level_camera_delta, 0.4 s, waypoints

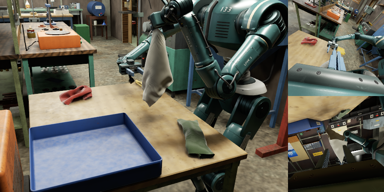R -25 370 1227, 40 -1 -91, 91 -1 40, 44. L 43 126 1046, -36 41 84, 88 -16 45, 2. Base. Camera 518, 1 37 93, 100 -2 0

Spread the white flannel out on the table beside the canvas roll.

L500500500500500500502 B500500500
